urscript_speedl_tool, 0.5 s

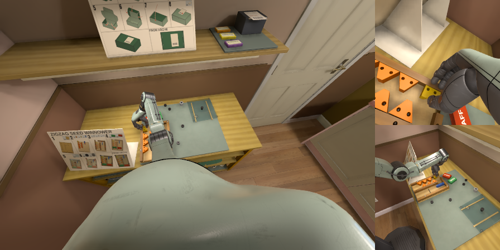R -335 799 513, 13 98 -11, -98 12 -13, 26, tips 20 33 149, 31 79 150, 8 78 149, -13 49 79. Base. Head -20 57. Camera 876, 0 84 55, 100 0 0

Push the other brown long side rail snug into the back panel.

speedl(in_tool([-0.002, 0.000, -0.002, 0.00, -0.01, 0.00]), a=5)
rq_move(195)
set_thumb([0.000, 0.000, 0.000])
set_index([0.000, 0.000, 0.000])
set_middle([0.000, 0.003, 0.000])
set_ring([0.000, 0.000, 0.000])
set_base([0.000, 0.000, 0.000])
set_head([0.00, 0.00])
